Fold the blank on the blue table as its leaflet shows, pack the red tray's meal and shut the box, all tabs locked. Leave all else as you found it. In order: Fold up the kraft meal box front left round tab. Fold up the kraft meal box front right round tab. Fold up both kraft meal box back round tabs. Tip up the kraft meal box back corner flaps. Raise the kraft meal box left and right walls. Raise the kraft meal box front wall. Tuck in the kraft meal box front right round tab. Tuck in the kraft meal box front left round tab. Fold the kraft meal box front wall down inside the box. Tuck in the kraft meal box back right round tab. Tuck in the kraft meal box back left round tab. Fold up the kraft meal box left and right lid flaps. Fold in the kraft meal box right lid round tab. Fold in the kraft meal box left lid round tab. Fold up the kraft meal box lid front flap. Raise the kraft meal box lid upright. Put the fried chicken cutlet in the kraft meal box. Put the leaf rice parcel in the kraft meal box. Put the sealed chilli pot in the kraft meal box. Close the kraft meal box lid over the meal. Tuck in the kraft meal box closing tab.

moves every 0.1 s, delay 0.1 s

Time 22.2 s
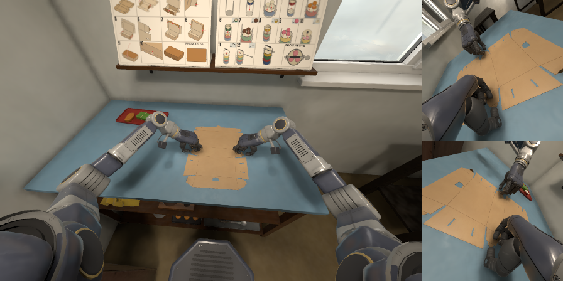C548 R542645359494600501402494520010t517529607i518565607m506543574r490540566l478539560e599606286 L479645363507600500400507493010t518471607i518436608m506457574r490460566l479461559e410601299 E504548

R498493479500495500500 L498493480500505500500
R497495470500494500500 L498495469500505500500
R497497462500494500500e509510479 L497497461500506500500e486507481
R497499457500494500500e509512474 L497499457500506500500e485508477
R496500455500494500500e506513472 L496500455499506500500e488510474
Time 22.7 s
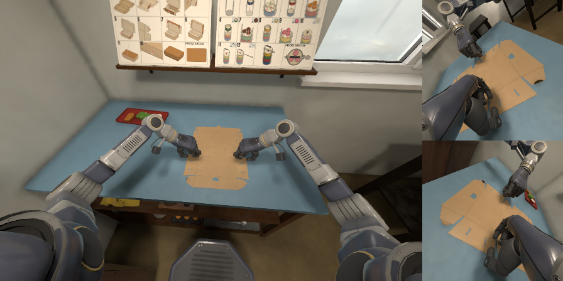C548 R541642347494600501401494511010t517529607i518565607m506543574r490540566l478539560e602609279 L478642351507600500400507502010t518471607i518436608m506457574r490460566l479461559e405603292 E504548

R496500457500494500500e503512473 L496500457499506500500e490510475
R497501462499494500500e502511477 L497501462500506500500e492508478
R498504470499494500500e500508482 L498504470499506500500
R498506478499494500500e499506487 L499506478499506500500
R499507488499494500500e499503495 L499507488500506500500
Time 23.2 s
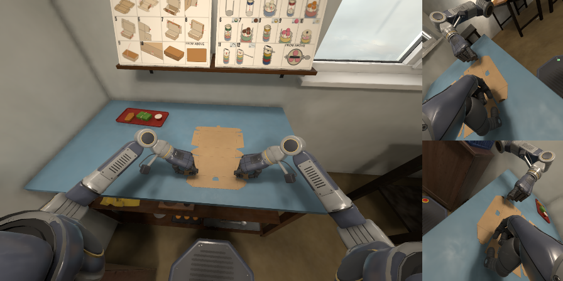C548 R539643326494600501400494500010t517529607i518565607m506543574r490540566l478539560e604616265 L476643330507600499401507513010t518471607i518436608m506457574r490460566l479461559e399608279 E504548

R500506495500495500500e500501501 L499506495500505500500
R500504499500497500500 L500504498499503500500
R500501499 L500501499
hold
hold
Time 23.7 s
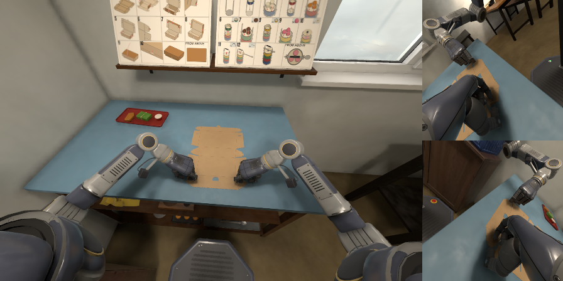C548 R539646322494600500400494493010t517529607i518565607m506543574r490540566l478539560e604617264 L476646326507600498402507521010t518471607i518436608m506457574r490460566l479461559e399609278 E504548

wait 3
R501500500
hold
R500500499
hold
hold
R500503498 L500501499501500504500
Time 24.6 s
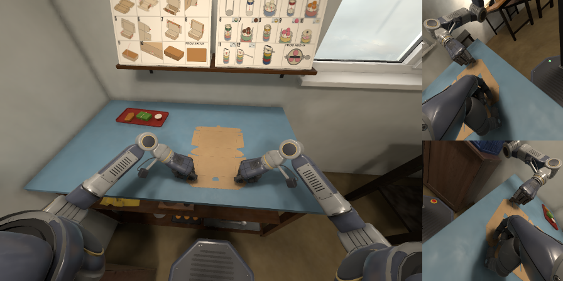C548 R539646322493600500400493493010t517529607i518565607m506543574r490540566l478539560e604617264 L476646326507600498402507520010t518471607i518436608m506457574r490460566l479461559e399609278 E504548

R499506498 L499502499502500508500
R498505499 L499503499502500508500
R497502499 L500503499502500506500
R496502499500500498500 L501503499501500505500
R495502499500500497500
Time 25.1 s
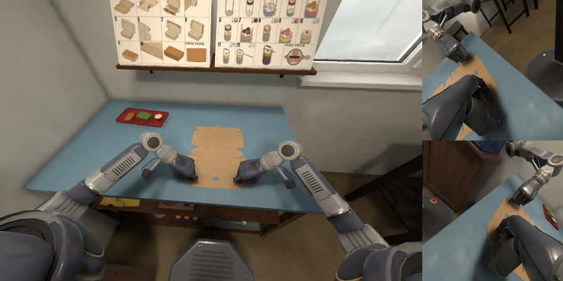C548 R538647322494600500400494493010t517530606i518564607m506543574r490540566l478539560e603617263 L475647326496600501402495520010t518471607i518436607m506457574r490460566l479461559e399607281 E504548

R496502499500500496500 Li499499501
R497502499500500494500i500501501 L499502500501500501500i499498502
R497502499501500492500
R497502499501499492500i499502502 Li499497502
R497501499500499492500i499503503
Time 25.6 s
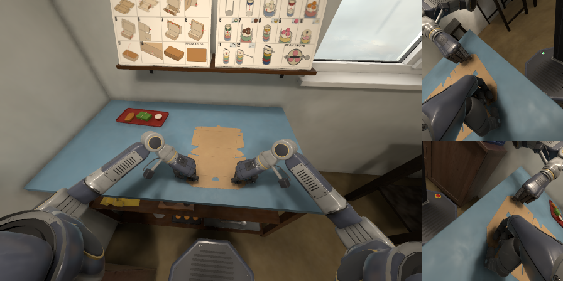C548 R537647322505600501400505493009t518529607i518562606m506543574r490540566l478539560e604616267 L476647326494600502402493520009t518471607i518437607m506457574r490460566l479461559e399606283 E504548

R497500499500500493500i499504504
R497500499i499505504 Li499496503
R497499498i499506504
R496499498i499507504
R496500499500500502500i499506503
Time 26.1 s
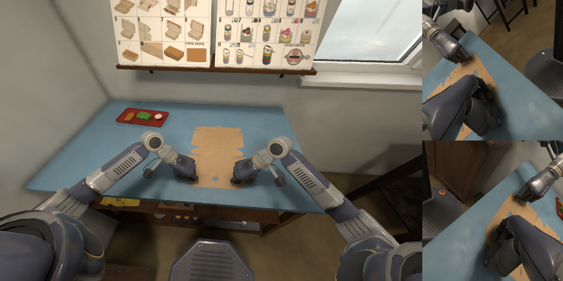C548 R537646322512599501401512493010t517529607i518564608m506543574r490540566l478539560e604613271 L475647326494600502402493520009t518471607i518437607m506457574r490460566l479461559e399606282 E504548

R495501499500500505500t500501499 Li499495503
R494502499500499508500i499503501
R494504499499499509500i499501500
R495504499499500508500i499501500
R496504499500500506500e498504493 Li498495503
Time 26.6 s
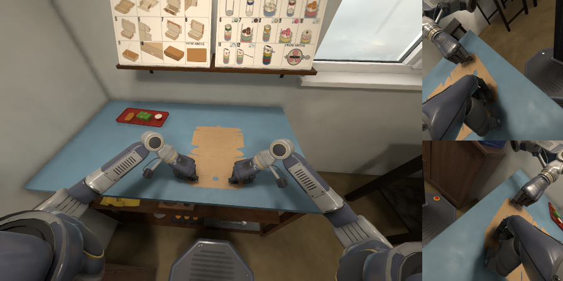C548 R534647322500600500400500493011t517529606i517566608m506543574r490540566l478539560e602616268 L475647326494600502402494520009t518471607i518436607m506457574r490460566l479461559e399606282 E504548

R498503499500500504500
R498503499i499502501
Ri499501501
Rt500501501 Li498494503
R499502499t500500502 L500502500500500500500
R499498499 L500497499499500497500
R499494499 L501492499498500494500
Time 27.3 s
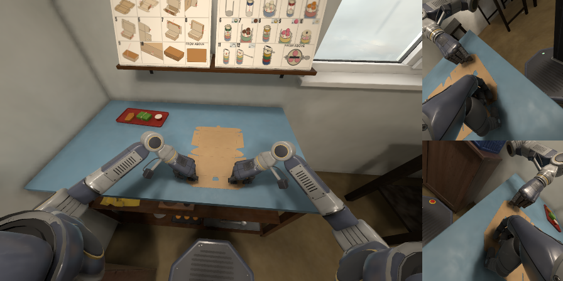C548 R533647322495600500400495493010t517529605i517565608m506543574r490540566l478539560e602618266 L475647327494600502402494521010t518471607i518436608m506457574r490460566l479461559e399606282 E504548

R501490500500502500500i500499500 L504490499499498495500i499498501
R505487503500504500500i500498499 L507489501500496497500i501504498
R507488511500505500500 L508490509500495498500
R508491521500506501500t500500499 L507492520500495499500i501504498
R509495532500505501500 L503495532500495499500e506491520
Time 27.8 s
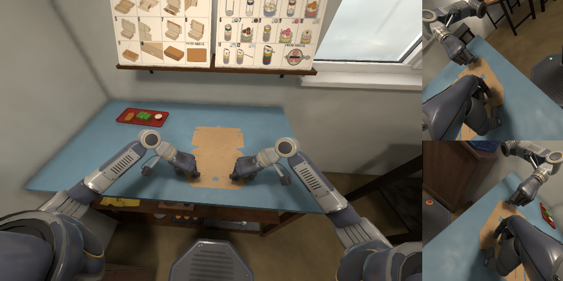C548 R535642324495600500400495498010t517529607i517565608m506543574r490540566l478539560e603616268 L478642328502600500401502516011t518471607i517433609m506457574r490460566l479461559e400607282 E504548

R509498539500505500500 L500498539500495499500e507489522
R509500541501505500500 L499500542500494498500e510491522
R508501541501505500500 L498501542501494498500
R507503538501505500500 L498503538501495499500
R506505533501506500500e494489519 L498505533501495499500
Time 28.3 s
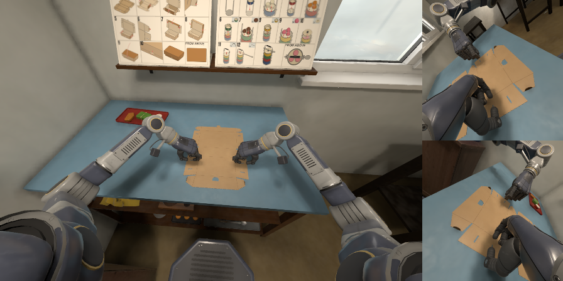C548 R540641345494600500400494508010t517529606i517565608m506543574r490540566l478539560e602609280 L479641349504600500400504505010t518471607i518435608m506457574r490460566l479461559e405602294 E504548

R505508525501506500500e495492513 L499507525500495499500
R503509518501505500500 L500509518500495499500
R501507511501505501500 L501507511501495499500
R501504506501505501500 L500504506501495499500
R500502501 L500502502
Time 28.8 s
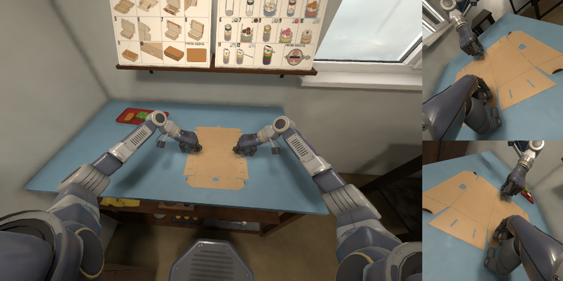C548 R542645358493600501402493518010t517529606i517565608m506543574r490540566l478539560e599606286 L478645362506600500400506496010t518471607i518435608m506457574r490460566l479461559e410601299 E504548

R500501499
hold
hold
R499503499 L500503499
R498506500 L501506500
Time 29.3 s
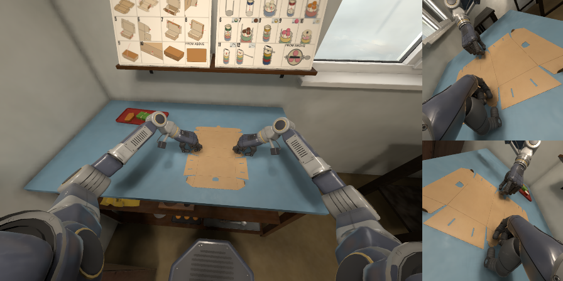C548 R542646359493600502402493520010t517529606i517565608m506543574r490540566l478539560e599607285 L478646363507600500400507493010t518471607i518435608m506457574r490460566l479461559e410602299 E504548

R497504500 L502505500
R497502500500501499500 L503502500
R497502500499501498500 L503502500500500501500
R497502500499500496500 L503502500500500503500t500499500
R497502500499500495500t501500501 L503502499500500505500
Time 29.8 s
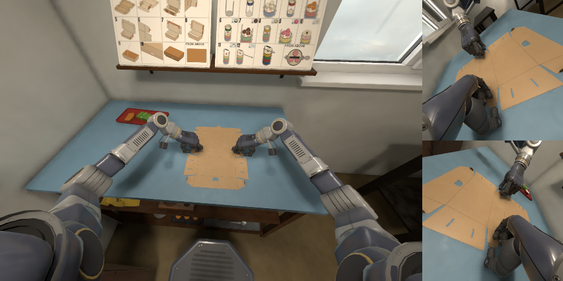C548 R541648360494600501402494521010t517529606i518564607m506543574r490540566l478539560e598607287 L479647364506600500400506493010t518471606i518435608m506457574r490460566l479461559e411603300 E504548

R497502500499500495500i500502501 L503502499500500506500
L503502499499500507500
Ri499504502 L503501499499500509500e504488512
L504501499499500508500i499498502
L504500499500500506500
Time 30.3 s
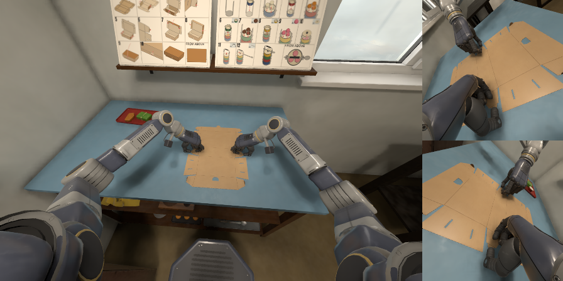C548 R540647360500600500402500521009t518529607i518563606m506543574r490540566l478539560e597605289 L480647364494600500400494493010t518472607i518437606m506457574r490460566l479461559e412598304 E504548

L504499499500500504500i499496503
Rt500501500i499504503 L504499499t500497498
L505499499500500499500i499496503
Ri499505503 L506499499500500498500i499496502
L507500499500501495500i499497501
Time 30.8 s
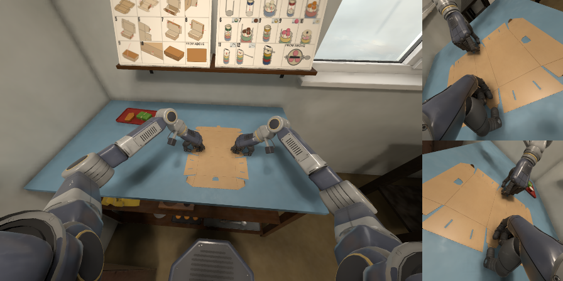C548 R540647360500600500402500521010t518529607i518563607m506543574r490540566l478539560e598605289 L480646364489599499401489493011t518472608i518435608m506457574r490460566l479461559e413596306 E504548

R498503499499500498500i499505503 L508501499501501492500t500497497i500500499
R498503499498500495500 L506504499501500491500t500498499i500502498
R498502499498500492500i499505503 L504504499500500491500
R497502499499500492500 L502503500500500494500t500501501i500502499
R497502499499500494500t499501499 L501502500501500497500t500502502i500501500
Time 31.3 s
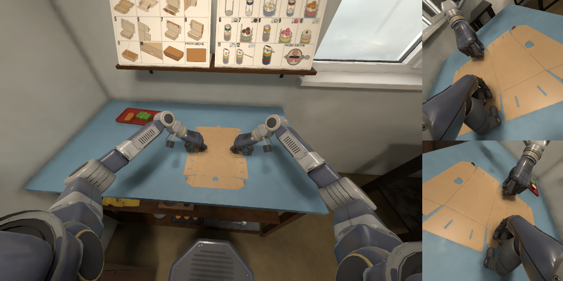C548 R540647360506600499403506521010t518529607i518564607m506543574r490540566l478539560e597604291 L484647364502600500400502493008t517469604i517435608m506457574r490460566l479461559e413601302 E504548

R497501499499500496500i498506504 L501502500500500498500
R496500499499499498500 Lt500502502
R495500500500499500500t500502498 L500502499500500500500t500502502
R495501500500500502500i499505502
R495502500501500505500 Lt499502502
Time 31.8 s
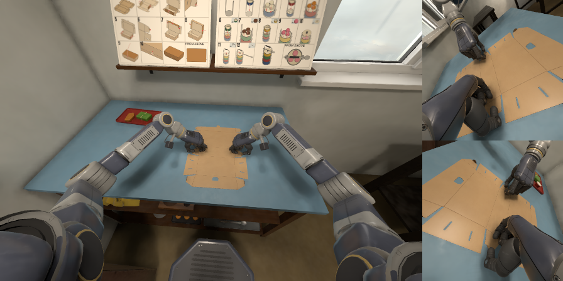C548 R539646361511599498403511521011t517529606i517566609m506543574r490540566l478539560e596602293 L485647365505600501400505493009t518470605i518435608m506457574r490460566l479461559e413602302 E504548

R495503500501500507500i500502500 Lt499502503
R495503500502500508500t500499501i500501500e501507494
R496504500502500508500t500499502i499500500
R497504499501500506500t500499502i499500500
R498504499501500504500t500499501i500500501
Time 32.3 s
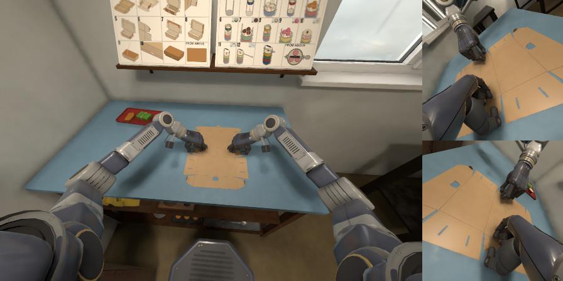C548 R536647361498600501402498521010t517531605i517567609m506543574r490540566l478539560e596605290 L485647364505600501400505493009t517470606i518435608m506457574r490460566l479461559e413602302 E504548

Ri500500501
hold
hold
Rt501499501i499500500 Lt500503503
Ri499500500
Ri500499500
Rt501499502
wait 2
Lt500504502
Ri500500499
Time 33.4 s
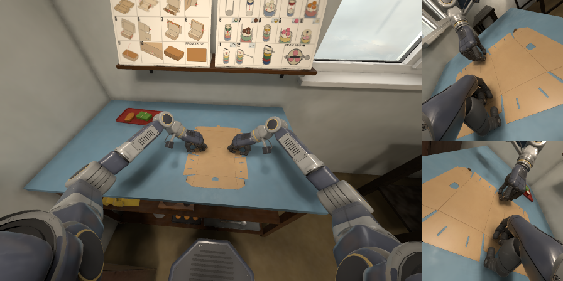C548 R536647361495600502402495521010t517529606i517565608m506543574r490540566l478539560e596606289 L485647364505600501400505493010t518471606i518435608m506457574r490460566l479461559e413602302 E504548

hold
Rt500499502
Rt500499503
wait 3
R499503499t501498502
R499499499 L498499499
R499494499t500493503i499504501 L499494500t499508503i500495500
R499489501t500490501i499507500 L500489501t498511503i499493500e498492504
R500486502t499493500i499506500 L500486501500500499500t499506500
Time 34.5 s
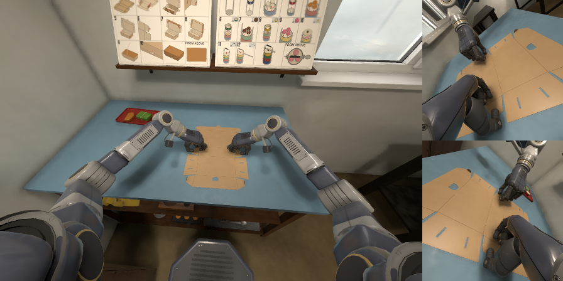C548 R536645361495600501402495521014t518526609i517567608m506543574r490540566l478539560e596606289 L485645364505600500400505493016t517476609i517433608m506457574r490460566l479461559e413601301 E504548

R505494503500500501500t499498498 L495493504t500500498
R510503504 L491503506t501497497
R508507503500500501500 L494507504500500499500
R503507500 L498507501t500499499
R500504499 L499504499
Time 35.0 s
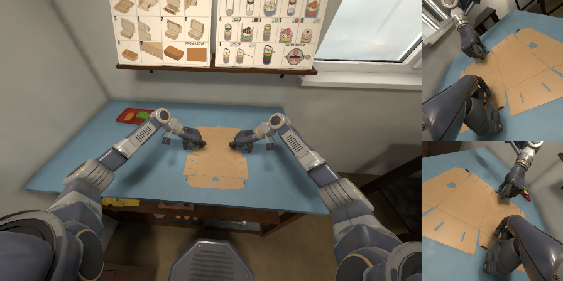C548 R538645363494600501402494521021t517522607i517572608m506543574r490540566l478539560e596605290 L482645367507600500400507493020t517478607i517428608m506457574r490460566l479461559e413600302 E504548

hold
hold
hold
R499504499 L501504499
R498507499 L502507499
R496505499 L503505499
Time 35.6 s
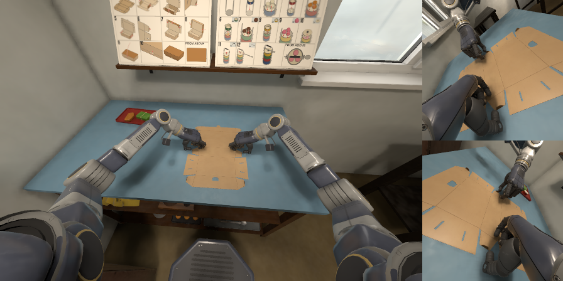C548 R538646363494600501402494521021t517522607i517572608m506543574r490540566l478539560e596605290 L482646367507600500400507493020t517478606i517428608m506457574r490460566l479461559e413601302 E504548

R495502500 L504502500
R495502501 L505502500
R496502501 L504501500
R497499500500500501500t500501500 L504499499
R497497499 L503496499
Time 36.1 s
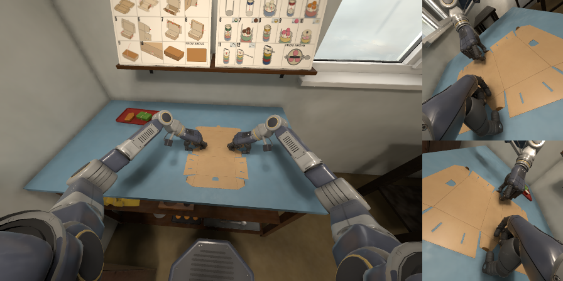C548 R537647364494600501402494521022t517521607i517572608m506543574r490540566l478539560e595606291 L484647367506600500400506493021t517479606i517428608m506457574r490460566l479461559e414601303 E504548

R497494499 L503494499t500498500
R496492499 L504491498
R495490499t500503499 L505490498t500497499
R493490499t500503498 L507490498
R490491500t500504498e499493506 L510491499t500496498
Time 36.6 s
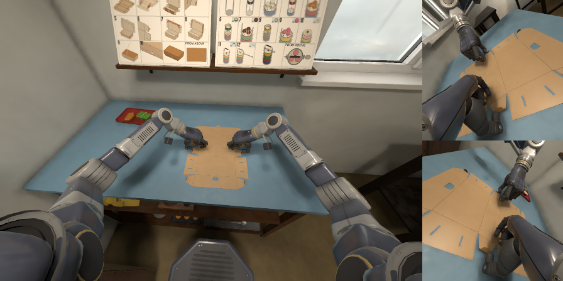C548 R536644364494600501402493521022t517521607i517572608m506543574r490540566l478539560e595605291 L484644367506600500400506493022t516480608i517428608m506457574r490460566l479461559e414600303 E504548

R490493500 L510492499t501495498
R497498499t501504499 L504497498
R505502498 L495501498
R511502496 L489502498
R513500494t501501501 L486500497e492499495
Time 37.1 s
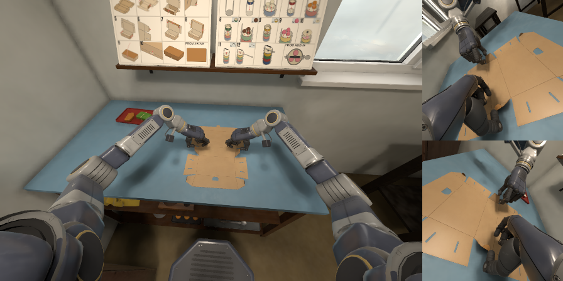C548 R534641364493600501402493521019t516524605i517572608m506543574r490540566l478539560e595603292 L486641367507600500400507493018t517476605i517428608m506457574r490460566l479461559e414599304 E504548

R512498492500498500500t500498501 L487498493501501500500t500502501e491498495
R510498488500497500500 L489498489500503500500
R507499480500497500500 L490499481500504500500
R506500473500496500500 L490500474500504500500
R503501467500496500500 L492501468500503500500
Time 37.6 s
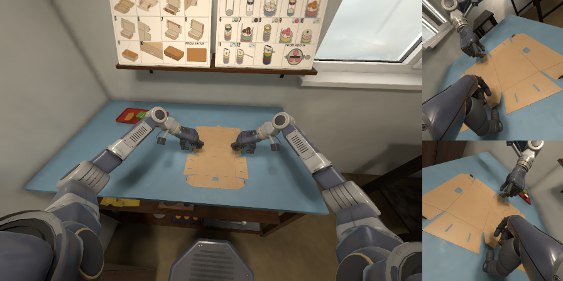C548 R540641358493600501402493517020t517523606i517572608m506543574r490540566l478539560e599605286 L479641362507600501400507497019t517477606i517428608m506457574r490460566l479461559e409600299 E504548

R501503465500497500500e508511477 L494503466500503500500e487510479
R500506470500496500500 L497506470499504500500e491508483
R499508478500496500500 L498508478499504500500e496507488
R499508487499496500500 L499508487500504500500
R500505493499497500500 L499506493500503500500
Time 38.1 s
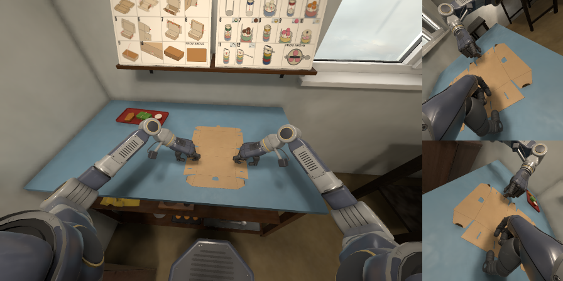C548 R541644342493600501401493510020t517523606i517572608m506543574r490540566l478539560e603612275 L476643347507600500400507504020t517477606i517428608m506457574r490460566l479461559e403605289 E504548

R499503497500498500500
L500500498500501500500
hold
hold
R499504499 L501504500
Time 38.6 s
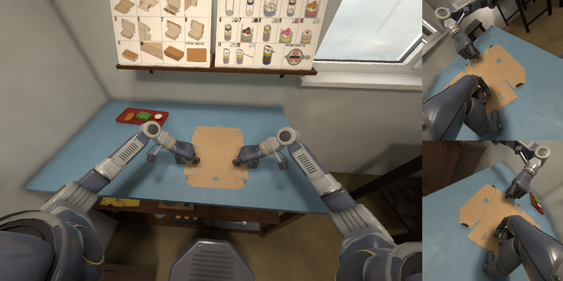C548 R541645341493600501400493507020t517523606i517572608m506543574r490540566l478539560e602612274 L476645345507600500400507507020t517477606i517428608m506457574r490460566l479461559e403606288 E504548

R498508500 L503508501
R497506500 L504506500
R497502500 L503502499
R496502499t500499501 L504502499
R496501499 L504501499
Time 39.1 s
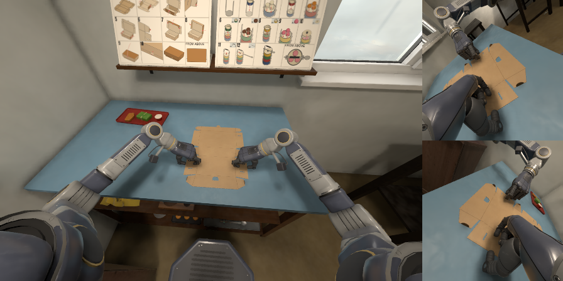C548 R540647341493600501400493507020t517522606i517572608m506543574r490540566l478539560e602613275 L477647346507600500400507507020t517477606i517428608m506457574r490460566l479461559e404607289 E504548

R496498499 L504498499
R496495499t500501501 L504494498
R496489499500500502500 L504489498t499499500
R495484499t499502499 L505485498500500498500
R493482499500500503500t500505497i501497499m500500499r500500499l500500499 L507482498500500497500t499495498i500503499
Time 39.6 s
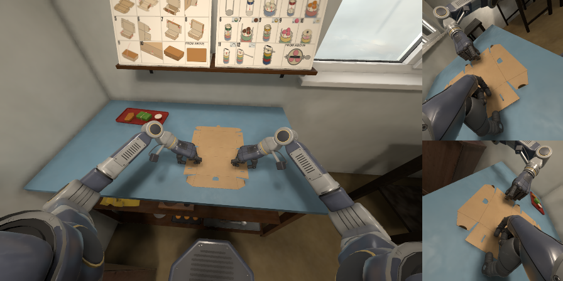C548 R539645341493600501401493507023t517519608i517572608m506543574r490540566l478539560e602613275 L478645345507600500400507507022t517479607i517428608m506457574r490460566l479461559e404606289 E504548

R491482499500500503500t500509497i501493498m500500497r500500497l501500497 L509481498499500497500t500491497i501506498m500500497r500499498l500499498e500494506
R487483500500500504500t501513496i502490497 L513483498499500496500t501487496i502510497r500500497l501500497e501495507
R483485500500499505500t500509498i500496499m500500497r500500497l501501497 L517486498500501495500t501492498i501504499m500500497r500500497l501500497
R479491501500499508500t500503500i500502501m500500497r500500497 L520491498499501492500t500497501i499498501m500500497r500500497l500500498
R477497501501500511500t500501501i499501501r500501498 L522496498499500489500t500499501i499499501
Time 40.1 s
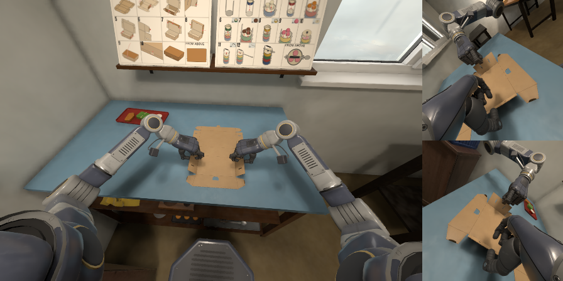C548 R534635342487599501401487507011t517528604i518563605m507543571r490540563l479539557e601611279 L483635345513599500401513507010t517472604i518437605m506457571r490460563l479461557e405604292 E504548

R478502501501500513500t500500502i500499500l500500499e490512495 L522501498499499487500t501499502i500501500r500499499
R478506501501500515500t500501502i500497499e488514493 L522506498499500485500t500499501i500504499
R481509501501500514500t501503501i501496499m500500499 L519510498499500486500t501497501i501505499r500499499
R485510500501500512500t501505499i501495499r499501499 L516511497499500488500t501495499i501505499m500499499l500499499
R490511499501501510500t501505499i501495499m500501498r499501498l500501499 L510511497499500490500t500502502i499498502m500500506r500500502l500500502
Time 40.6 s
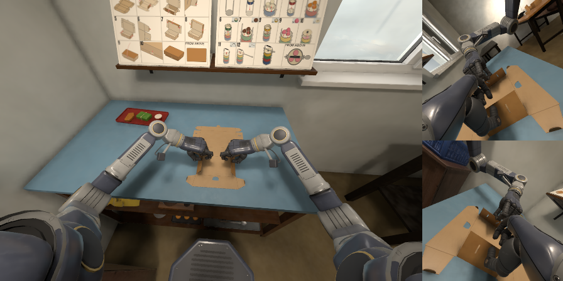C548 R521636342464593502407464506008t517531605i518563606m507543569r490541561l479540555e595617276 L496636344536593497407536506007t517469604i518438606m506457569r490459561l478460556e411613288 E504548

R494511499501501508500t500497502i499503503m500500506r500500502l500500502 L505511498500500492500l500500502
R498510500i499505503 L502509499i499496502
R500506500500500500500 L500506500500500500500r500500502l500500502
R502495499500500494500r500500502l500500502 L498496500500500506500
R504485498499500489500r500500502 L496486499501500511500r500500502e489482514
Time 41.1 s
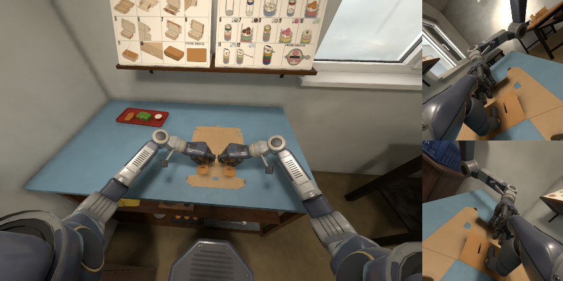C548 R518642343454589503412454507009t518530606i518564608m507543574r490541563l479540557e591622272 L499641344546588497412547506009t518470606i518435608m506457574r490459563l478460558e415618285 E504548

R511482498499500486500l500500502 L489481499502500514500l501500501
R518484497499499485500r500500502 L481483500501500515500r500501501
R523489498499500485500 L477489501501500515500l501501501
R524494498499500487500r500499501l501499501e515482508 L477495501501500514500
R520496497499500490500 L480496500501500510500
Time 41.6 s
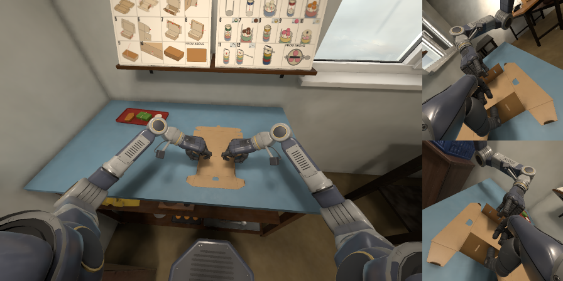C548 R526635342478597502403478507010t517529607i518564608m507543574r490541565l478540559e598613279 L491634344523597499403523507009t517470606i518435608m506457574r490460566l479461559e408607292 E504548

R515495497499500494500 L485495500500500506500
R508496499500500497500 L492496500
hold
hold
hold
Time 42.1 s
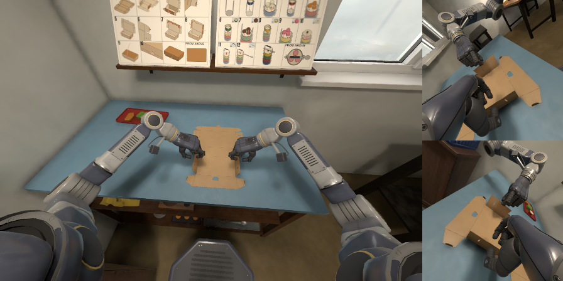C548 R533633342488599501401488507010t517529607i518564608m507543574r490540566l479539560e602609280 L484633345512599499401512507009t517470606i518435608m506457574r490460566l479461560e405603293 E504548

R501495496499498499500 L502494499501500501500
R502491492498496497500 L506489500
R503487487497495497500 L513487501500500502500e504488514
R501485481497495497500t499496500i499504500 L520487502e508486519
R495490473497496497500t499495500i499505500 L530491505500500502500
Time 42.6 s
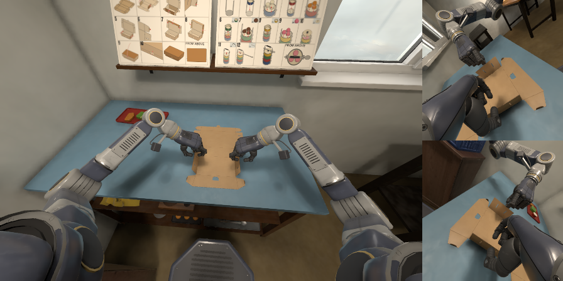C548 R534630338492600498400492502010t517529607i518564608m507543574r490540566l479539560e603606281 L487629345510599499401510507009t517470606i518435608m506457574r490460566l479461560e406600296 E504548

R487497466497496497500 L538497507
R483503464497495497500t500498500e500504495 L541502507501500501500
R481507464497495497500 L539508507501500502500
R481514467497495497500 L532519506
R482521472497495497500 L524528504501500501500e519506507
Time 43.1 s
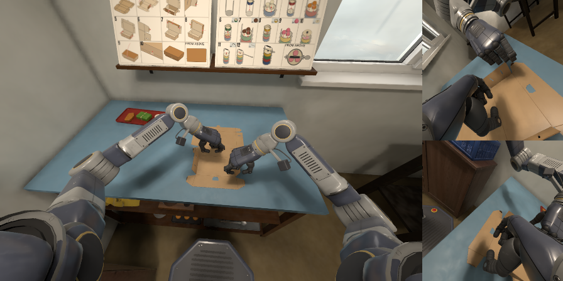C548 R528629321498600492400498494017t517524607i517569608m507543574r490540566l479539560e603608279 L506629349507600499400507507009t517470606i518435608m506457574r490460566l479461560e418596308 E504548

R488525483498496496500 L513532502501500501500e512508501
R493527493498496496500 L504530500501500501500
R496525498497495497500 L500525499500500501500
R499519500497495497500 L500519499500500502500
R500512501498496497500 L500512499
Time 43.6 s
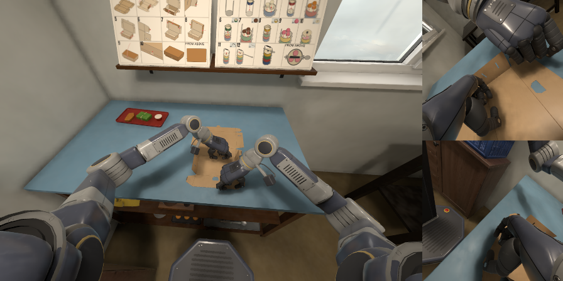C548 R522642313506599487401504485017t517524607i517569608m507543574r490540566l479539560e599613278 L513645351504600499400504507009t517470606i518435608m506457574r490460566l479461560e425601309 E504548

R499506501498496497500 L500506499501500501500
hold
R500500500 L499504499500500501500
hold
Li500500501
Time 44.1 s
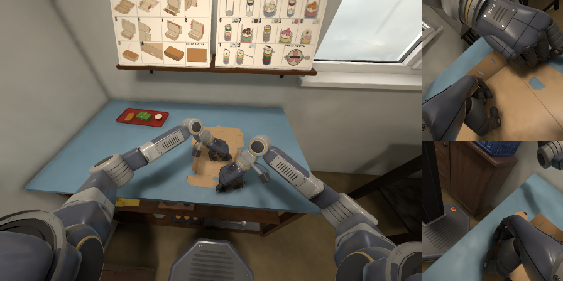C548 R522646314510598484402507480017t517524607i517569608m507543574r490540566l479539560e598612281 L513647351502600500400502507009t518470606i518435607m506457574r490460566l479461560e426601309 E504548

R500500500 Lt500501501
R500503501
R500505502
R501504503 Lt500501502i500500502
R501501505
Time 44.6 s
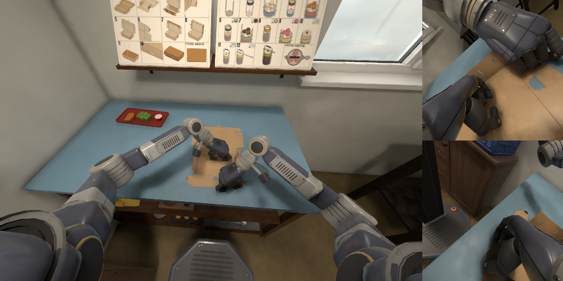C548 R522647314510598484402507479017t517524607i517569607m507543574r490540566l479539560e598612281 L513647351502600500400502507009t518471606i518435607m506457574r490460566l479461560e426601309 E504548

R501501505
R500501504
R500500503
Ri499501501 Li499499502
R500498502
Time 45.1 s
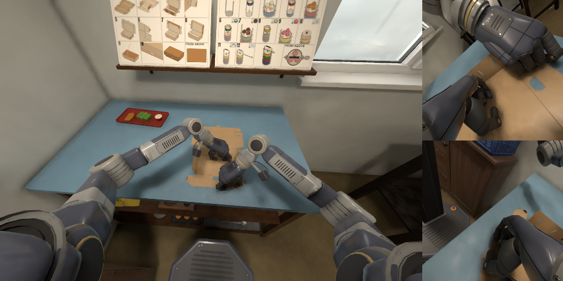C548 R522647316510598484402507479017t517524607i517569607m507543574r490540566l479539560e597612283 L513647352502600500400502507009t518471606i518436608m506457574r490460566l479461560e426601310 E504548

R500495502i499502501
R500492503
R500489503e503492507
R500486505
R500485507
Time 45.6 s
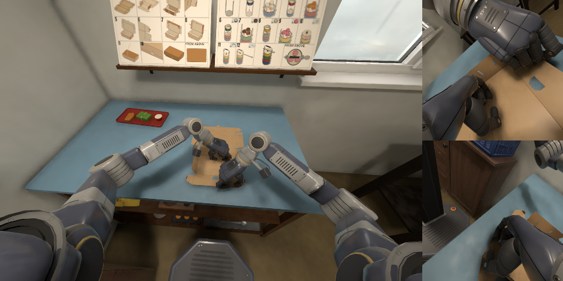C548 R523643317510598485402507479018t517524607i517570608m507543574r490540566l479539560e598610284 L513647352502600500400502507009t517471606i518436608m506457574r490460566l479461560e426601310 E504548

R500485510 Li499498501
R501487511t501503500i500497500
R503495504502504501500t500503499i500497499m500500499l500500499
R505504495505507502500t501506498i501493498m500500497r500500498l500500498
R506508490505508503500t501509497i502490496r500500497l501500497
